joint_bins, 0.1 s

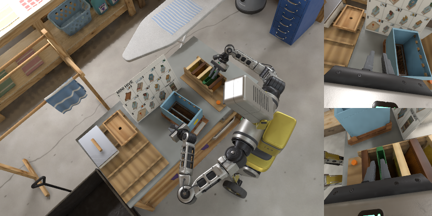R joints 14 41 4 96 -92 91 -63, 442 -271 931, 21 73 -65, 96 -27 0, 15. L joints 69 70 -77 136 -142 62 61, 457 201 1015, 74 -19 -65, -26 -97 -1, 22. Torso joints 435. Base. Camera 2 574 2486, 35 -28 -89, -83 -53 -16

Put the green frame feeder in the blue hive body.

126 127 127 127 127 126 126 37 128 128 128 128 128 128 128 51 128 128 128 128
